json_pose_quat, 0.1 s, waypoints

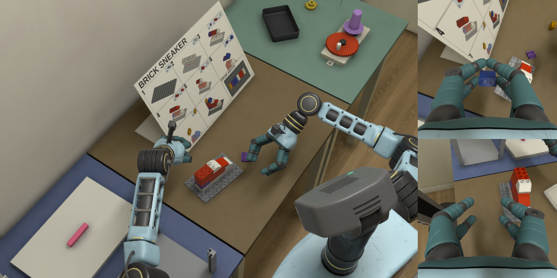R 448 -192 109, 0 82 -57, 100 1 0, 44, tips 19 -30 131, 19 30 131, -19 30 131, -19 -30 131. L 630 -40 146, 39 -60 -70, -84 -54 -1, 0, tips 19 5 131, 19 -8 131, -19 -21 131, -19 23 131. Base. Camera -96 421 1446, 44 -35 -83, -64 -77 -2
{"right": {"position": [0.448, -0.192, 0.109], "rotation": [0.328, -0.625, -0.629, -0.327], "gripper": 0.044, "thumb": [0.019, -0.030, 0.131], "index": [0.019, 0.030, 0.131], "middle": [-0.019, 0.030, 0.131], "ring": [-0.019, -0.030, 0.131]}, "left": {"position": [0.630, -0.040, 0.146], "rotation": [0.181, 0.807, -0.447, 0.341], "gripper": 0.000, "thumb": [0.019, 0.005, 0.131], "index": [0.019, -0.008, 0.131], "middle": [-0.019, -0.021, 0.131], "ring": [-0.019, 0.023, 0.131]}, "base": [0.000, 0.000, 0.000]}

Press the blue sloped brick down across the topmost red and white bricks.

{"right": {"position": [0.448, -0.192, 0.110], "gripper": 0.043, "ring": [-0.019, -0.029, 0.131]}, "left": {"position": [0.577, -0.071, 0.153], "rotation": [0.233, 0.733, -0.558, 0.312], "thumb": [0.019, 0.003, 0.130], "index": [0.019, -0.005, 0.129], "middle": [-0.019, -0.016, 0.130], "ring": [-0.019, 0.017, 0.130]}, "base": [0.000, 0.001, 0.000]}
